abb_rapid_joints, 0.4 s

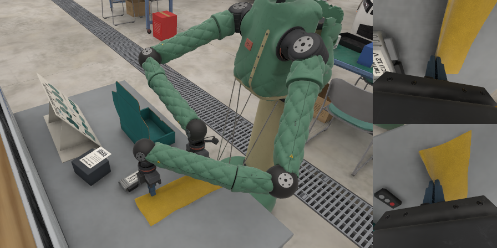R joints 74 5 -101 99 71 -69 90, 573 278 39, -2 19 -98, -12 97 19, 2. L joints 45 39 -51 94 48 -105 46, 800 308 38, -3 19 -98, -13 97 19, 2. Torso joints 773. Base. Camera 989 959 939, -35 -69 -63, -90 43 4
T_ROB_R: MoveAbsJ [73.9,5.3,-101.3,98.9,71.2,-69.2,89.6], vmax, fine, tool0;
T_ROB_R: g_MoveTo 2.4;
T_ROB_L: MoveAbsJ [44.6,39.2,-51.0,93.6,48.4,-105.1,46.1], vmax, fine, tool0;
T_ROB_L: g_MoveTo 2.4;
Set_torso [772.9];
Set_base [0.0,0.0,0.0];

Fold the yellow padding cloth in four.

T_ROB_R: MoveAbsJ [72.7,7.3,-101.4,99.8,70.0,-67.1,88.7], vmax, fine, tool0;
T_ROB_R: g_MoveTo 5.5;
T_ROB_L: MoveAbsJ [44.9,37.7,-52.4,92.5,46.6,-105.8,46.8], vmax, fine, tool0;
T_ROB_L: g_MoveTo 5.4;
Set_base [0.0,0.2,0.0];
